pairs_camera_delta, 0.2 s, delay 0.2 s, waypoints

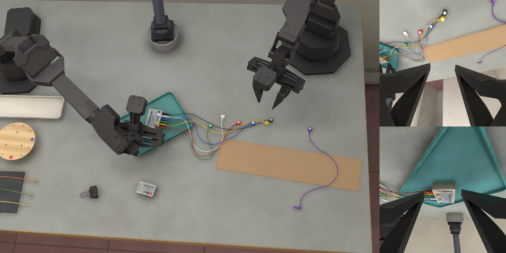R -118 7 1685, 28 -18 94, -95 -17 25, 60. L 205 -64 1546, -19 77 61, 83 45 -31, 40. Camera 1541, -9 -43 -90

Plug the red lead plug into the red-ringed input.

R: position x=-5 y=-14 z=-54 rotation rx=-3.7 ry=+3.6 rz=-0.1 grip=+1 | L: position x=+0 y=+0 z=+0 rotation rx=+0.8 ry=+0.1 rz=+0.2 grip=-1
